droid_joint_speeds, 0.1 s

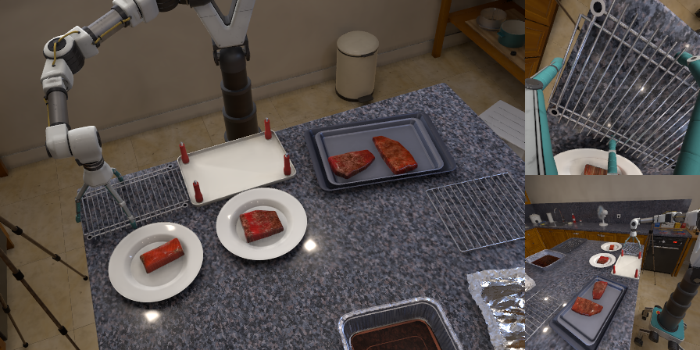R joints 72 61 -80 68 -99 80 84, 576 -474 7, 1 -5 -100, -21 98 -5, 175, tips 0 -99 198, 100 57 187, -100 57 188. Torso joints 450. Base. Camera 1707 -80 1258, -68 6 -73, 16 98 -7

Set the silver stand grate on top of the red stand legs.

[0.00, 0.00, 0.00, 0.01, 0.00, 0.00, 0.01, 0.00, 0.000, 0.000, 0.000, 0.000, 0.000, 0.000, 0.000, 0.000, 0.000, 0.000, 0.000, 0.000, 0.00]
